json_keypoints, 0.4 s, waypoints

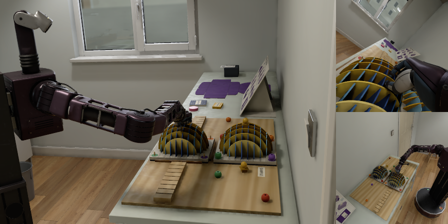R 585 -150 128, 26 23 -94, 75 56 34, 0, tips 17 32 103, 19 47 104, 5 33 54, -8 32 49, -18 32 46. Base. Camera -277 -1426 683, 51 81 -30, 84 -54 -6
{"arm": {"points": [554.3, -177.5, 240.7, 577.7, -155.7, 124.6, 592.8, -144.5, 131.5], "thumb": [16.5, 32.0, 102.9], "index": [18.9, 47.1, 104.5], "middle": [4.6, 33.4, 53.6], "ring": [-8.1, 31.8, 49.3], "little": [-18.0, 31.9, 46.1]}, "base": [0.0, 0.0, 0.000]}

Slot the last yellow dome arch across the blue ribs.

{"arm": {"points": [555.0, -177.8, 246.0, 578.4, -155.9, 129.9, 593.5, -144.7, 136.8], "thumb": [20.2, 30.9, 103.9], "index": [18.7, 46.4, 104.1], "middle": [4.7, 33.4, 53.5], "ring": [-8.1, 32.1, 49.1], "little": [-17.8, 32.0, 46.1]}}
